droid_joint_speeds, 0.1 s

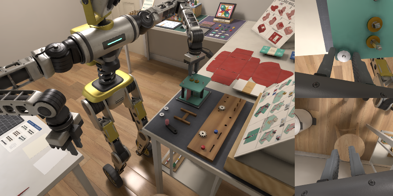R joints 70 92 -69 130 -89 90 8, 301 -358 194, 0 0 -100, -50 87 0, 20. L joints 40 96 -58 131 -98 73 -153, 280 365 122, 0 -1 -100, -19 -98 1, 33. Torso joints 443. Base. Camera 763 -420 715, -57 50 -65, 71 70 -8

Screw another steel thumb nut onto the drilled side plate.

[0.02, 0.01, 0.02, 0.00, 0.02, 0.02, 0.00, 0.82, 0.93, 0.08, -0.48, 0.10, 0.28, 0.35, -0.07, 0.70, -0.009, 0.000, 0.000, 0.00]
